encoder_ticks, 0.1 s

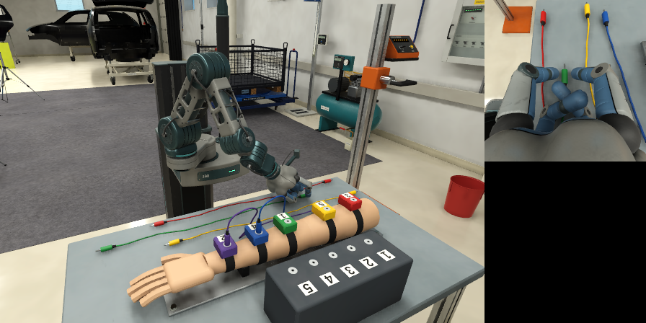R joints 39 -61 28 130 -41 0 76, 440 234 15, 1 71 -71, 70 -51 -50, 0, tips 0 -29 158, 28 0 158, 0 -16 129, 24 0 98. Torso joints 530. Base. Camera 1150 -339 552, -81 40 -42, 44 90 1
2495,1348,2371,3524,1585,2052,2918,0,0,-29,158,28,0,158,0,-16,129,24,0,98,530,0,0,2048

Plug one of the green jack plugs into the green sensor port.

2492,1349,2392,3523,1585,2036,2906,0,0,-29,157,28,0,158,0,-18,127,23,0,99,530,0,0,2048
